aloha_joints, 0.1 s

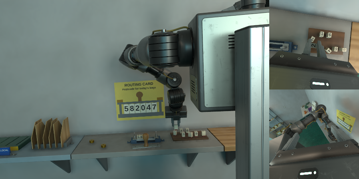R joints 142 37 -107 138 -2 -2 -38, 321 38 588, 7 95 -29, 98 -13 -18, 110. L joints 91 27 -125 114 -51 -44 -11, 544 209 84, 53 0 -85, -2 -100 -1, 19. Torso joints 840. Base. Camera -656 280 451, 98 12 -13, 11 -99 -7
[1.594, 0.476, -2.188, 1.986, -0.897, -0.771, -0.200, 0.17, 2.482, 0.641, -1.874, 2.416, -0.028, -0.039, -0.661, 1.00, 0.840, 0.000, 0.000, 0.000]

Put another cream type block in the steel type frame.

[1.595, 0.737, -2.227, 2.033, -0.530, -0.671, -0.879, 0.12, 2.480, 0.643, -1.875, 2.420, -0.028, -0.042, -0.665, 1.00, 0.842, 0.000, 0.000, 0.000]
